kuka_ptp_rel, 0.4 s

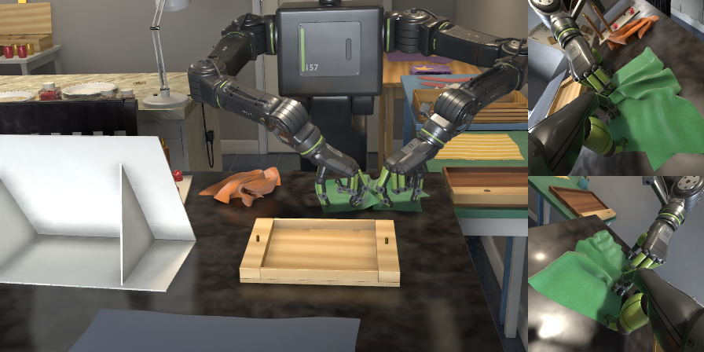R joints 79 14 -90 63 113 -60 -59, 521 38 925, 0 1 -100, -14 99 1, 43, tips 15 17 124, 24 75 125, 6 75 125, -10 41 66, -22 39 59. L joints 79 50 -91 91 105 -49 -40, 506 170 925, 1 0 -100, -31 95 0, 42, tips 15 -18 125, 23 -75 125, 6 -76 125, -10 -40 66, -21 -40 59. Torso joints 455. Base. Camera 1840 70 1482, -93 -14 -35, -13 99 -4

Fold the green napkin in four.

R: PTP_REL {A1 0.00, A2 -0.02, A3 0.01, A4 -0.05, A5 0.01, A6 -0.02, A7 -0.03}
R: GRIP(27.6)
R: SET_thumb({thumb_x -0.3, thumb_y 4.9, thumb_z 0.1})
R: SET_index({index_x 0.0, index_y -7.2, index_z -0.3})
R: SET_middle({middle_x 0.0, middle_y -6.5, middle_z -0.3})
L: GRIP(25.4)
L: SET_thumb({thumb_x -0.2, thumb_y -5.8, thumb_z 0.1})
L: SET_index({index_x 0.0, index_y 6.4, index_z 0.0})
L: SET_middle({middle_x 0.0, middle_y 7.1, middle_z 0.0})
